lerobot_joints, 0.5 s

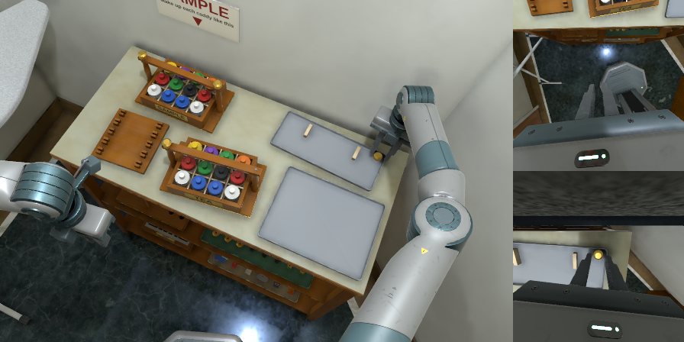R joints 90 39 -105 43 -79 79 -148, 762 -497 45, 0 0 -100, -48 -88 0, 34. L joints 111 45 -87 137 -68 91 -100, 393 179 247, 0 0 -100, -23 -97 0, 17. Torso joints 659. Base. Camera 175 -137 1087, 43 0 -90, 7 -100 3
{"right_j1.pos": 89.7, "right_j2.pos": 38.9, "right_j3.pos": -105.4, "right_j4.pos": 43.2, "right_j5.pos": -78.5, "right_j6.pos": 78.8, "right_j7.pos": -148.1, "right_grip.pos": 26, "left_j1.pos": 110.6, "left_j2.pos": 44.6, "left_j3.pos": -87.2, "left_j4.pos": 137.5, "left_j5.pos": -67.7, "left_j6.pos": 90.8, "left_j7.pos": -99.8, "left_grip.pos": 13, "t1.pos": 659.0, "forward.pos": 0.0, "left.pos": 0.0, "turn_left.pos": 0.0}

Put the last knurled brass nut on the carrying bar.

{"right_j1.pos": 88.9, "right_j2.pos": 38.0, "right_j3.pos": -105.4, "right_j4.pos": 41.5, "right_j5.pos": -78.6, "right_j6.pos": 78.8, "right_j7.pos": -148.6, "right_grip.pos": 26, "left_j1.pos": 110.6, "left_j2.pos": 44.6, "left_j3.pos": -87.3, "left_j4.pos": 137.4, "left_j5.pos": -67.7, "left_j6.pos": 90.8, "left_j7.pos": -99.8, "left_grip.pos": 13, "t1.pos": 659.0, "forward.pos": 0.0, "left.pos": 0.0, "turn_left.pos": 0.0}
